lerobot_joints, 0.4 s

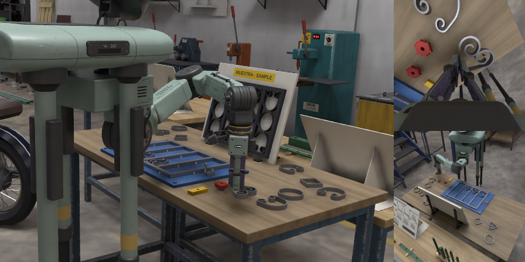R joints -14 108 74 135 -113 -88 -66, 392 -271 910, 0 0 -100, -85 -53 0, 3. Torso joints 618. Base. Camera -737 -1017 1359, 76 61 -22, 63 -78 4
{"j1.pos": -13.7, "j2.pos": 107.6, "j3.pos": 74.3, "j4.pos": 135.3, "j5.pos": -113.2, "j6.pos": -88.0, "j7.pos": -66.0, "grip.pos": 3, "t1.pos": 618.2, "forward.pos": 0.0, "left.pos": 0.0, "turn_left.pos": 0.0}

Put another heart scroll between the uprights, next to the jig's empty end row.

{"j1.pos": -31.0, "j2.pos": 106.6, "j3.pos": 70.9, "j4.pos": 134.7, "j5.pos": -115.1, "j6.pos": -92.5, "j7.pos": -65.4, "grip.pos": 0, "t1.pos": 618.4, "forward.pos": 0.0, "left.pos": 0.0, "turn_left.pos": 0.0}
